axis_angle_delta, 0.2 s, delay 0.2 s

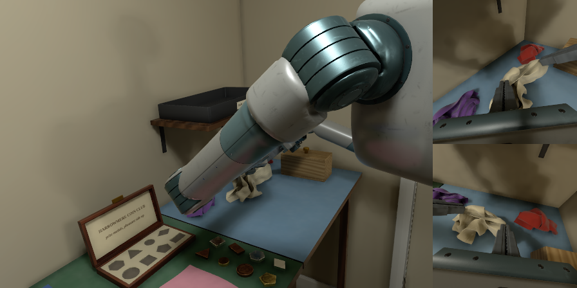R 765 -161 108, 64 37 -67, 50 -86 0, 2. L 736 -8 104, 78 -22 -59, -27 -96 0, 2. Base. Camera -258 605 589, 85 -44 -30, -48 -87 -8

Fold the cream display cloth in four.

right position: -5.4 -0.8 3.8; rotation: 0.56 -0.82 -0.12 3.0; gripper: 0.0
left position: -7.1 0.5 3.9; rotation: -0.05 -0.17 0.98 7.2; gripper: 0.0
base: 0.0 0.0 0.0
